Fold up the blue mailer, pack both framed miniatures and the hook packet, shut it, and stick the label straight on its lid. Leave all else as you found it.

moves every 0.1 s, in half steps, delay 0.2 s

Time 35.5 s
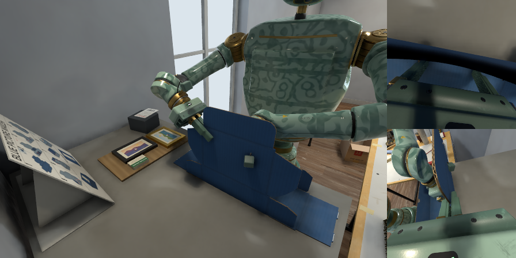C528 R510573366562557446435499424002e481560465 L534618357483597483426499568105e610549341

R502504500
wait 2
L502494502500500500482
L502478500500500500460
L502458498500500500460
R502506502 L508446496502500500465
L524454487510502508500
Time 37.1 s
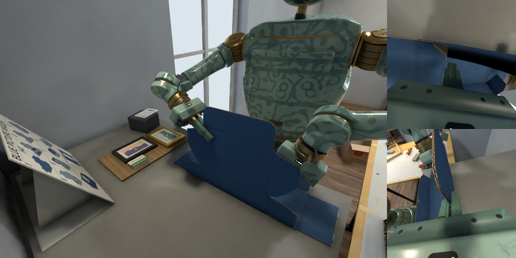C528 R510573366562557446435499424002e481560466 L553604345461591512434464565000e646546332

L535512455531504521500
L525518453531504521500
L515520450529504519500
L490520446526504515500
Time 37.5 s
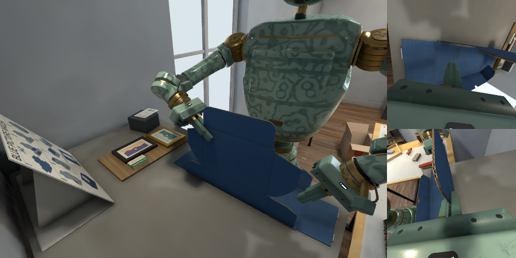C528 R510573366562557446435499424002e481560466 L564604335447578533444439555000e662549336

L468518445522502509500
L459514453514500506500
L459508467508500502500
L466502491e452512503
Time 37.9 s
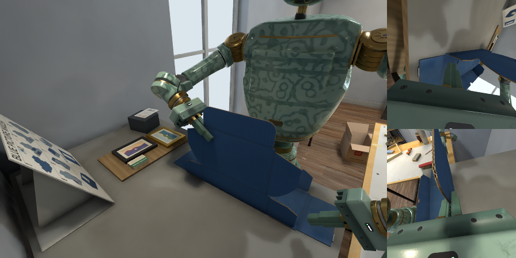C528 R510573366562557446435499424002e481560466 L563609323440564549453423543000e653556337

L468502513
L463502529
L461502537
L489502542496500506500
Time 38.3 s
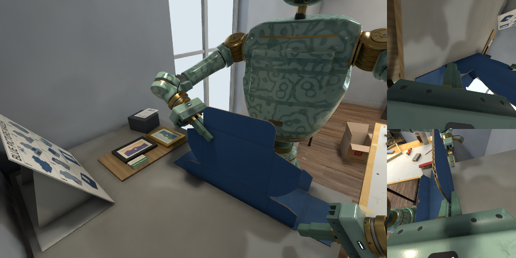C528 R510573366562557446435499424002e481560466 L555610320439561551454421539000e642559337

L521500543492500512500
L533500545482498513500
L525500549474498509500
L513500546468498501500
